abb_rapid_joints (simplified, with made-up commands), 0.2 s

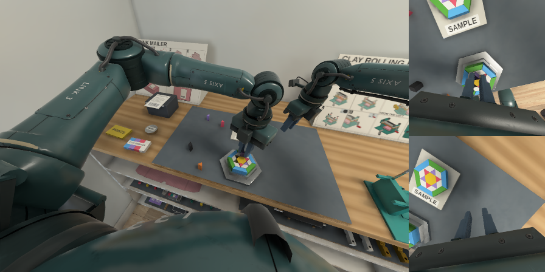R joints 107 25 -116 72 -68 70 -5, 581 -144 78, 9 9 -99, 72 -69 0, 24. L joints 101 14 -99 98 -80 83 53, 410 -4 74, 0 1 -100, -48 -88 -1, 12. Torso joints 307. Base. Camera 106 27 417, 67 23 -70, 33 -95 0
T_ROB_R: MoveAbsJ [107.4,25.2,-116.0,72.4,-68.5,70.4,-5.0], v10, fine, tool0;
T_ROB_R: g_MoveTo 24.5;
T_ROB_L: MoveAbsJ [101.3,14.3,-99.0,98.2,-80.1,82.8,53.4], v10, fine, tool0;
T_ROB_L: g_MoveTo 12.5;
Set_torso [306.7];
Set_base [0.0,0.0,0.0];

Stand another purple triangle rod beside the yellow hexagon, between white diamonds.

T_ROB_L: MoveAbsJ [100.5,14.2,-99.7,98.3,-81.1,82.1,53.6], v50, fine, tool0;
T_ROB_L: g_MoveTo 10.9;
